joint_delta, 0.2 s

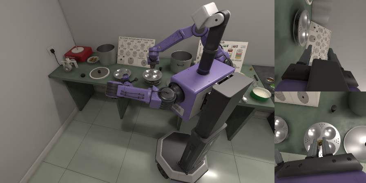R joints 143 -10 37 93 113 62 82, 537 -28 174, 36 -23 -91, -54 -84 0, 17. L joints 101 47 40 100 -67 55 50, 660 194 122, 92 -39 -2, 2 0 100, 56. Torso joints 694. Base. Camera -289 617 871, 63 -36 -69, -54 -84 -6

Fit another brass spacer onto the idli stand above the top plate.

R500500500500500500500483 L466449513433598555429500 B500500500
